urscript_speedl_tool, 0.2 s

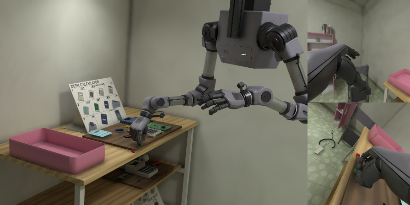R -29 628 1859, 0 100 0, -56 0 -83, 0, tips 15 38 109, 21 54 110, 5 43 74, -11 40 66, -27 37 60. L 222 308 1392, -80 59 14, 50 52 69, 96, tips 15 12 123, 26 -105 124, 5 -106 125, -16 -106 122, -40 -102 103. Base. Camera 1433, 1 21 98, 100 -7 0

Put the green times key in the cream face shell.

speedl(in_tool([0.000, 0.000, 0.000, 0.00, 0.00, 0.00]), a=5) # right
rq_move(255) # right
set_thumb([0.005, 0.010, -0.003]) # right
set_index([0.000, -0.007, -0.003]) # right
set_middle([0.000, 0.000, -0.015]) # right
set_ring([0.001, 0.001, -0.012]) # right
set_little([0.001, 0.000, -0.007]) # right
speedl(in_tool([0.000, 0.000, 0.000, 0.00, 0.00, 0.00]), a=5) # left
rq_move(0) # left
set_thumb([0.000, 0.000, 0.000]) # left
set_index([0.000, 0.000, 0.000]) # left
set_middle([0.000, 0.000, 0.000]) # left
set_ring([0.000, 0.000, 0.000]) # left
set_little([0.000, 0.000, 0.000]) # left
set_base([0.000, 0.000, 0.00])
